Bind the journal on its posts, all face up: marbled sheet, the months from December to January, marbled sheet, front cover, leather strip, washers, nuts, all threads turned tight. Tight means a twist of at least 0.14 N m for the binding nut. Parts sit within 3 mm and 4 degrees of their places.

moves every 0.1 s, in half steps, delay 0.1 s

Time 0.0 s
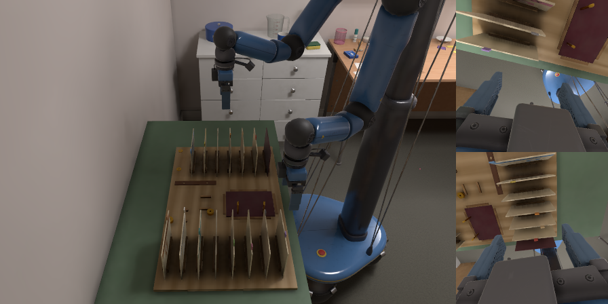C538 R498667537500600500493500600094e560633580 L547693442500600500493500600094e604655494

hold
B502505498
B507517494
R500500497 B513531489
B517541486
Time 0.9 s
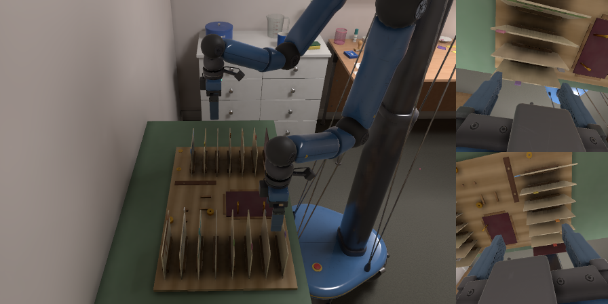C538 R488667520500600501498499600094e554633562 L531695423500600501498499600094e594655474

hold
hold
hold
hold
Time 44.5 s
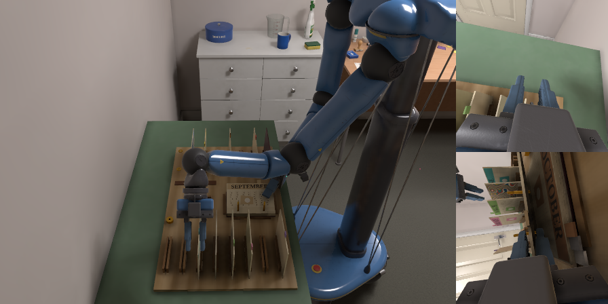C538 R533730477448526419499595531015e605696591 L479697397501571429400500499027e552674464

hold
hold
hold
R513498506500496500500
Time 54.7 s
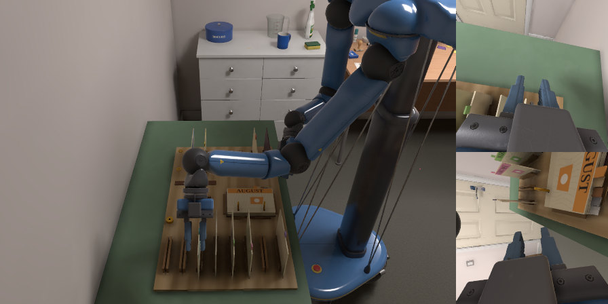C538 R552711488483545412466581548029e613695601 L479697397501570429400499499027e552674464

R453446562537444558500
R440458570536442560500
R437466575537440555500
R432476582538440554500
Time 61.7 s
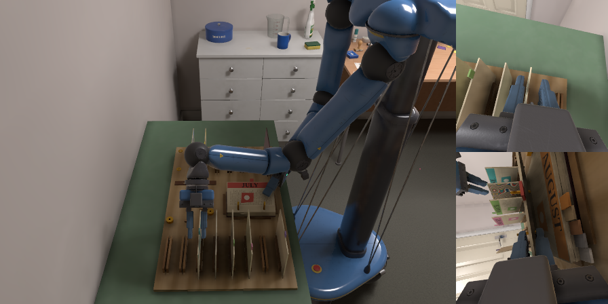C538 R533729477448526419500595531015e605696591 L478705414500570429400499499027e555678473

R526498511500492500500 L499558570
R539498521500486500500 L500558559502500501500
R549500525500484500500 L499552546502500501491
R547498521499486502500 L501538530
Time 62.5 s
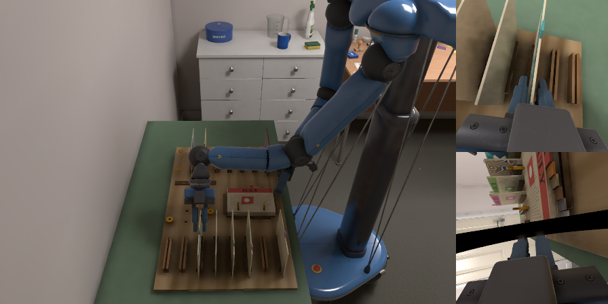C538 R546729484460526412495595530015e611695601 L478724434501571429400499498018e558681481

L501500498500500500483
hold
hold
hold
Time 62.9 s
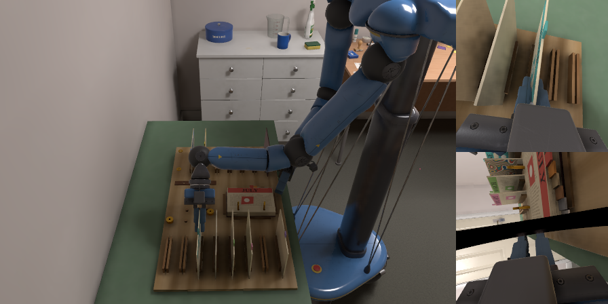C538 R546728483460526412495595530015e611695601 L478724434500571429400499499007e558681481

L500496500
L500480500
L500460500
L500438500
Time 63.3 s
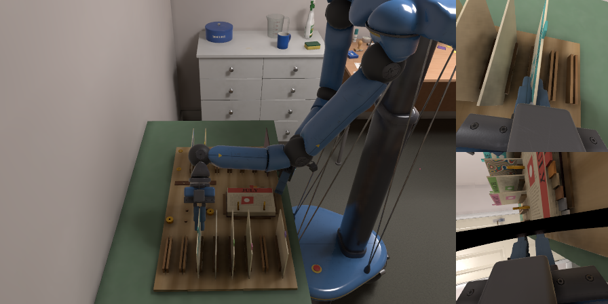C538 R546729483460526412495595530015e611695601 L478721434500571429400499499007e558681481

L500426500
L500450500
L500482500
hold
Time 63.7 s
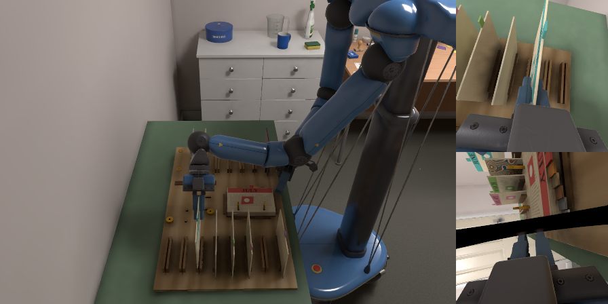C538 R546728483460526412495595530015e611695601 L478709434500571430400499499007e557680481

hold
R506484502504496501511
R513462506509492504500
R516434519522480511500
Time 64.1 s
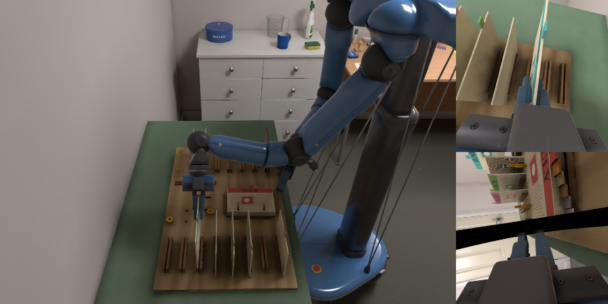C538 R547726484461528412494594532015e612695601 L478709434501571429400499499007e556680481

R515410530532468518500
R498402548537462524500
R476408561538458529500
R446430572531460532500
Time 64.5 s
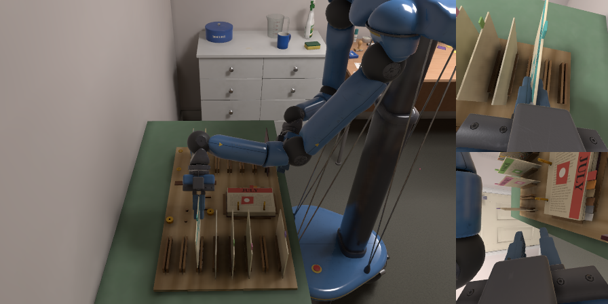C538 R548707492477544413471582550026e614695602 L478709434500571429400499499007e556680481

R423458578523464533500 L500498503498502499500
R413484585520466531500 L502488514493510495500
R412506592521466529500 L507478532486520492500
R419522600522466528500 L514472559474536484500
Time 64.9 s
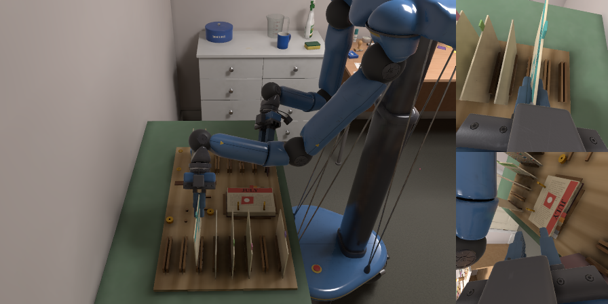C538 R531700510488556418440562551026e607696593 L478707436498568427400501504007e557681482

R426532604523466526500 L523466582463550476500
R428536606523464526500 L532466594456558472500
R427536603523464526500 L540470595455558470500
R425534602523466526500 L559482586454558468500
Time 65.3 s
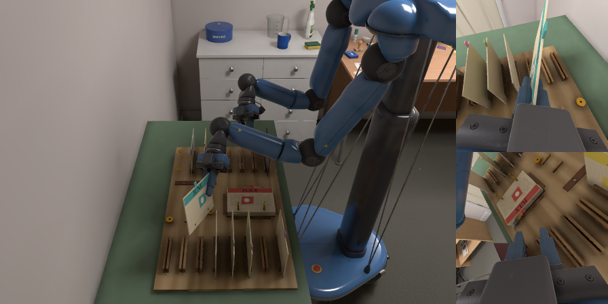C538 R515707533496567426417539540026e593695589 L484700454477548415411525538007e571688489

R421534601521466525500 L577494574453556462500
R414534596521464525500 L595504556450552457500
R410532588521464525500 L609514536448546456500
R400530564520464527500 L617524522451542455500
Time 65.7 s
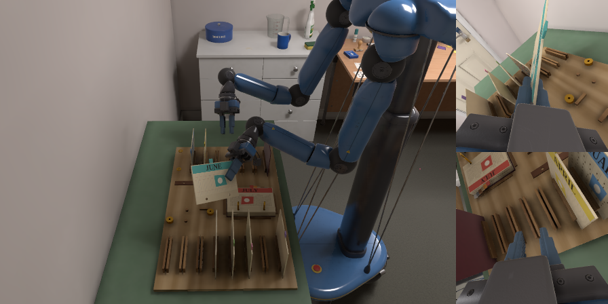C538 R497715555501578437404517520026e576691591 L502700469453528416445564553007e598695488

R398528536519468526500 L616534516454540455500
R420520512513476519500 L604552523460538457500
R449510496508486513500 L587568530466536461500
R473504493503494507500 L557562526478528472500
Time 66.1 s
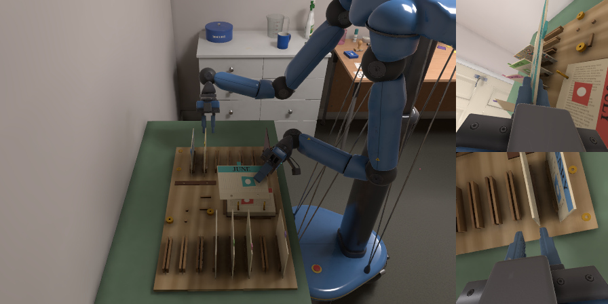C538 R479720561501584446400501501026e558683593 L526709475436520426485591538007e625693471

R490500497500498503500 L534548517488518482500
L515528510
R500500500
L500500500500500500500
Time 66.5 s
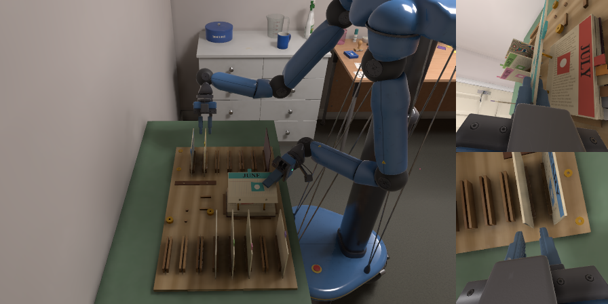C538 R476720561500585447400499499026e556681592 L532717478430521432499595531007e629691462

hold
hold
L497500500
L493502503500498500500
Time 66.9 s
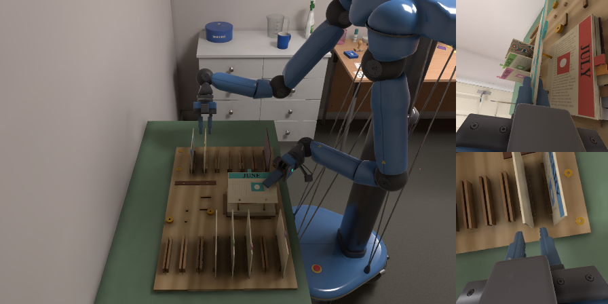C538 R477720561500585447400499499026e556681592 L532717478430521432499595531007e629691462

L496504502
L499504502
L500506500
L501510498
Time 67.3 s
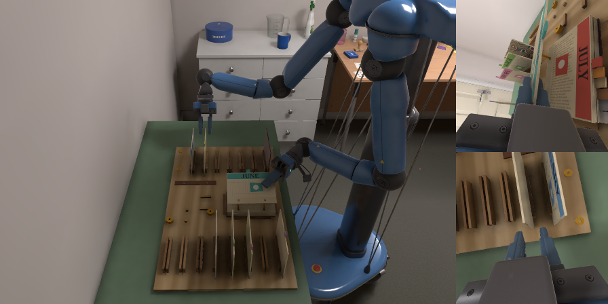C538 R476720561500585447400499499026e556681592 L531718478431521431499595531007e628691463

L501512498
L500516500
L500522500
L500528500
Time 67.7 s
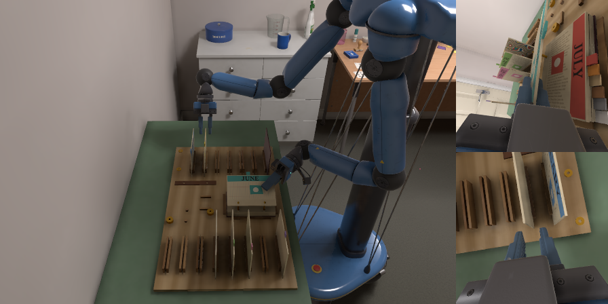C538 R477720561500585447400499499026e556681592 L531722478430521431499595530007e628691464

L500530500
L500528500
L500516500
hold
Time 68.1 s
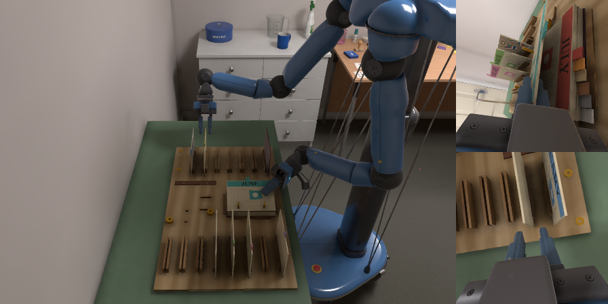C538 R477720561500585447400499499026e556681592 L531728478431521431499595530007e627692465

hold
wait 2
L500500500500500500510
L500500500500500500509
hold
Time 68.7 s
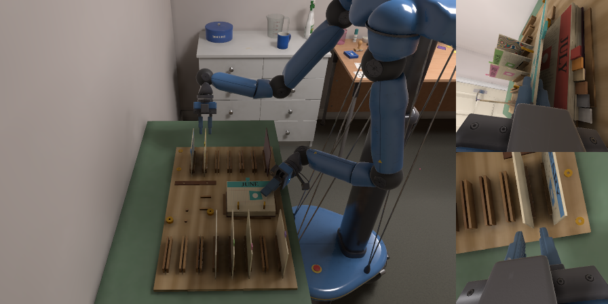C538 R477720561500585447400499499026e556681592 L531728478431522431499595531007e627692465

hold
hold
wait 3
L514500500500496500500
L530500499500492500500
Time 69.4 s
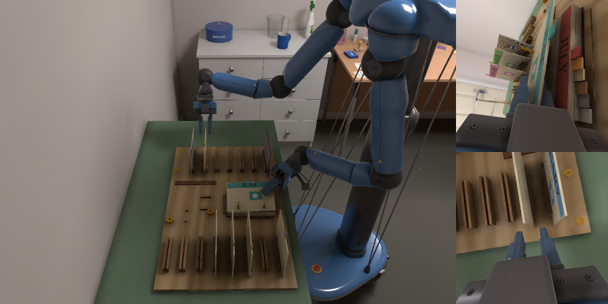C538 R477720561500585447400499499026e556681592 L531728478431521431499595531016e627692465

L544500500500488500500
L554500499500484500500
L547498499500486500500
L534496500500488500514
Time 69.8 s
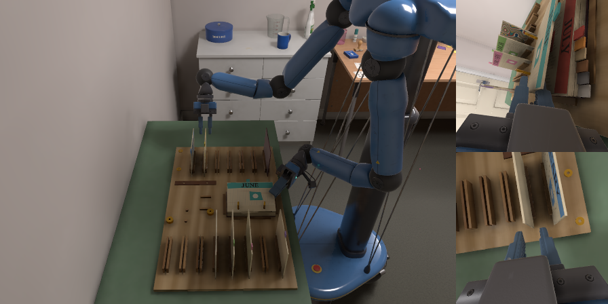C538 R477720561500585447400499499026e556681592 L540728478437521426496595530016e625692462

L522484496503490502500
L513466489507488507500
L512444469518474520500
L512432452530458531500
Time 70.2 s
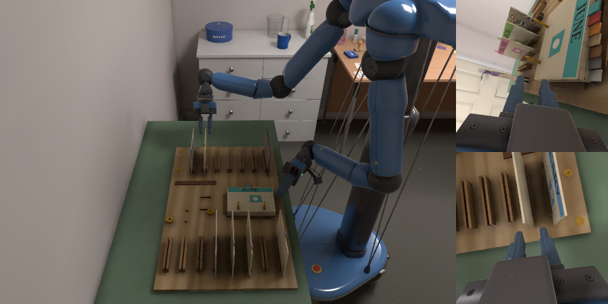C538 R477720561500585447400499499026e556681592 L546724477443522421491594533030e624691460

L503456448537448541500
L491488454541446549500
L485504460542444552500
L484508464540444551500
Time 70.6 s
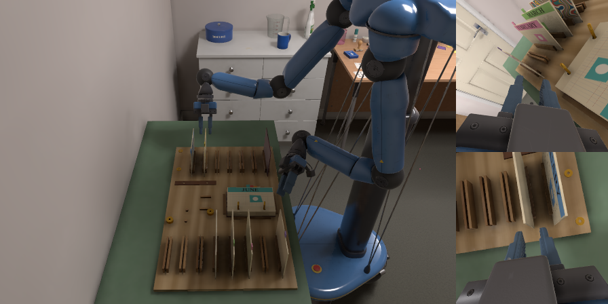C538 R477720561500585447400499499026e556681592 L546715466466532412451574546030e628692467

L485508465540444551500
L488508465543444550500
L488506469541444549500
L486506471538444547500
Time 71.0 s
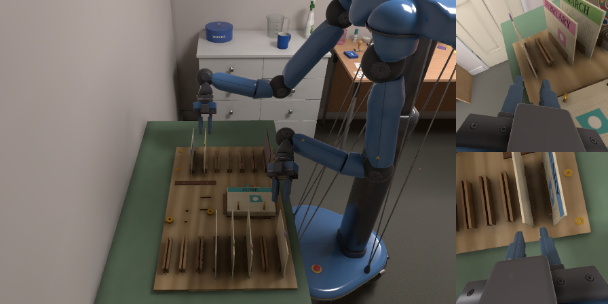C538 R476720561500585447400499499026e556681592 L543717458488551415412534532030e623694477

L488510462532452538500
L491514447525464527500
L496520433513480516500
L501522427504494505490
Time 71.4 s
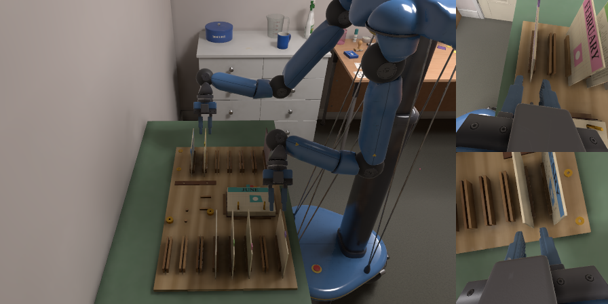C538 R476720561500585447400499499026e556681592 L541719449500570428400501501030e618695483

L501520440
L500514458498502499470
L502506480
hold
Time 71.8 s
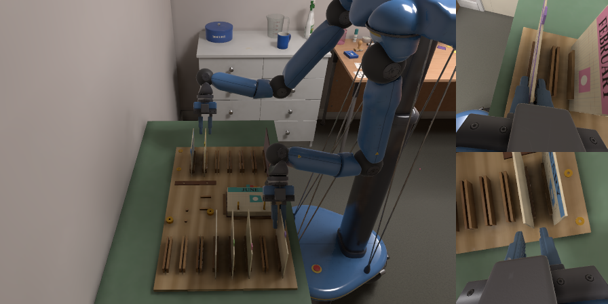C538 R477720561500585447400499499026e556681592 L540724436501571430400499498007e618695485

L500500500
L500498500
L500482500
L500462500
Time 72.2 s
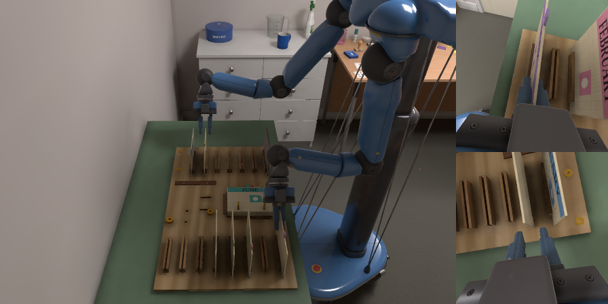C538 R477720561500585447400499499026e556681592 L541723435500571429400499498007e619695485

L500438500
L500426500
L500450500
L500482500
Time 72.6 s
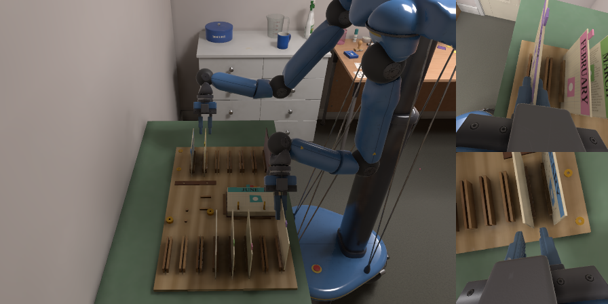C538 R477720561500585447400499499026e556681592 L540710435500571430400499499007e616696485

hold
hold
L501492508492508494500
L501482520485518487500
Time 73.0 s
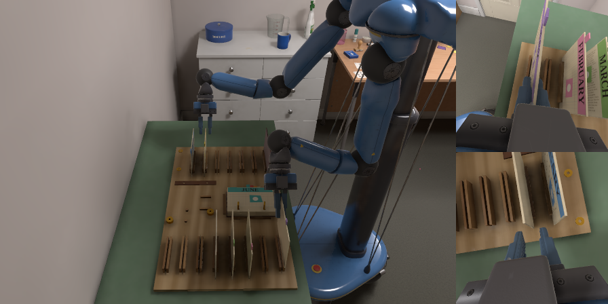C538 R477720561500585447400499499026e556681592 L540709436500570429400500499007e615696485

L497480535473530479500
L495482548463540469500
L495484555457546464500
L494484560455548463500
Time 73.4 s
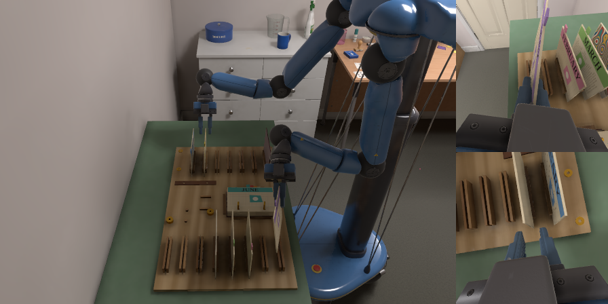C538 R477720561500585447400499499026e556681592 L540705444492553415405522522007e620695483

L493482561455548463500
L492482563455548463500
L489486564455548463500
L488492562455550463500
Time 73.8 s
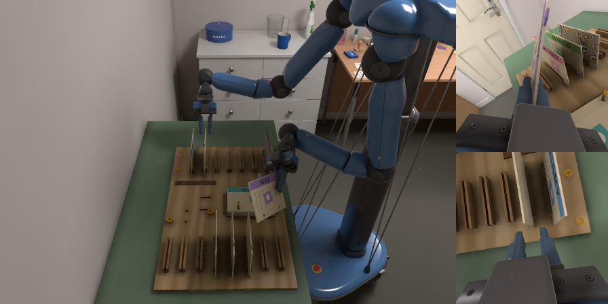C538 R477720561500585447400499499026e556681592 L538701459470527408428557540007e625694475

L486506558456550459500
L483524554459550454500
L483550552467550450500
L482570546474546450500
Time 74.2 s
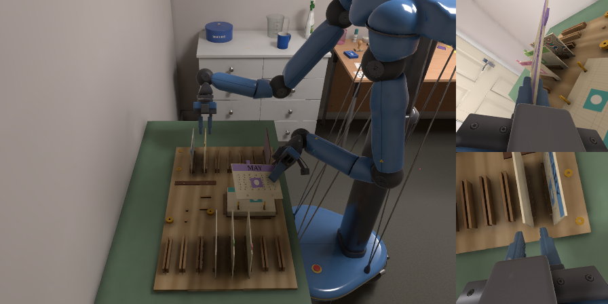C538 R477720561500585447400499499026e556681592 L535704472442513419468587537007e628692466

L487568532483532461500
L493550520493518475500
L497526510498510489500
hold
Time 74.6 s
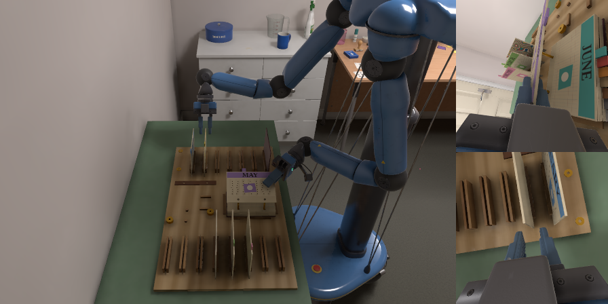C538 R477720561500585447400499499026e556681592 L532717478430521431499595530007e629691463

hold
hold
hold
R501504488 L502500501500498500500
R500510476 L503500502500496500500
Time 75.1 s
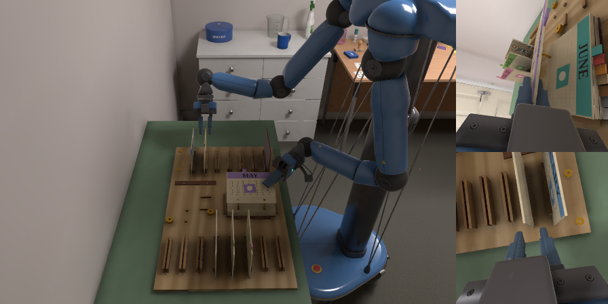C538 R477720561500585447400499499026e556681592 L532717478430521432499595531007e629691462

R500514458 L503502500
R500516448500500500491 L501504498
R501514457 L501506498
R501510471500500500474 L500510500
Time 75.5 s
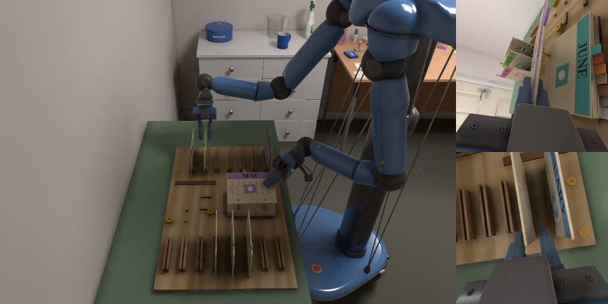C538 R477723552500585447400500499026e556681589 L533718478431521431499595531007e628691463

R500504486 L500514500
L500516500
R500500500 L502520501
L500526500
